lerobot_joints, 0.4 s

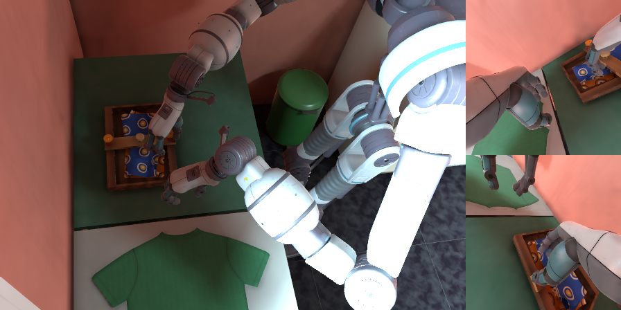R joints 35 36 -51 108 35 -60 14, 572 -44 76, -1 0 -100, 76 64 0, 53, tips 24 17 154, 34 90 155, 9 90 154. L joints 25 43 -42 125 13 -83 58, 532 169 136, -1 0 -100, -100 -9 1, 43, tips 21 -27 153, 34 -90 154, 9 -90 154. Torso joints 561. Base. Camera 620 727 1349, -17 -48 -86, -98 16 11
{"right_j1.pos": 34.5, "right_j2.pos": 35.8, "right_j3.pos": -50.9, "right_j4.pos": 108.4, "right_j5.pos": 34.6, "right_j6.pos": -59.8, "right_j7.pos": 13.6, "right_grip.pos": 44, "right_thumb_x.pos": 24.3, "right_thumb_y.pos": 16.9, "right_thumb_z.pos": 154.3, "right_index_x.pos": 34.2, "right_index_y.pos": 89.6, "right_index_z.pos": 154.7, "right_middle_x.pos": 8.7, "right_middle_y.pos": 90.1, "right_middle_z.pos": 154.4, "left_j1.pos": 25.3, "left_j2.pos": 42.8, "left_j3.pos": -42.1, "left_j4.pos": 124.7, "left_j5.pos": 12.6, "left_j6.pos": -82.9, "left_j7.pos": 57.7, "left_grip.pos": 36, "left_thumb_x.pos": 21.1, "left_thumb_y.pos": -26.5, "left_thumb_z.pos": 153.3, "left_index_x.pos": 33.8, "left_index_y.pos": -89.6, "left_index_z.pos": 154.3, "left_middle_x.pos": 8.7, "left_middle_y.pos": -89.9, "left_middle_z.pos": 154.1, "t1.pos": 560.5, "forward.pos": 0.0, "left.pos": 0.0, "turn_left.pos": 0.0}

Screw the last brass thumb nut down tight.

{"right_j1.pos": 36.2, "right_j2.pos": 36.7, "right_j3.pos": -50.1, "right_j4.pos": 105.3, "right_j5.pos": 38.3, "right_j6.pos": -58.0, "right_j7.pos": 10.3, "right_grip.pos": 33, "right_thumb_x.pos": 22.3, "right_thumb_y.pos": 30.0, "right_thumb_z.pos": 153.0, "right_index_x.pos": 34.2, "right_index_y.pos": 89.7, "right_index_z.pos": 154.7, "right_middle_x.pos": 8.7, "right_middle_y.pos": 90.0, "right_middle_z.pos": 154.3, "left_j1.pos": 25.3, "left_j2.pos": 42.8, "left_j3.pos": -42.2, "left_j4.pos": 124.7, "left_j5.pos": 12.5, "left_j6.pos": -83.0, "left_j7.pos": 57.8, "left_grip.pos": 36, "left_thumb_x.pos": 21.1, "left_thumb_y.pos": -26.3, "left_thumb_z.pos": 153.3, "left_index_x.pos": 33.8, "left_index_y.pos": -89.6, "left_index_z.pos": 154.3, "left_middle_x.pos": 8.6, "left_middle_y.pos": -89.9, "left_middle_z.pos": 154.0, "t1.pos": 560.7, "forward.pos": 0.0, "left.pos": 0.1, "turn_left.pos": 0.0}
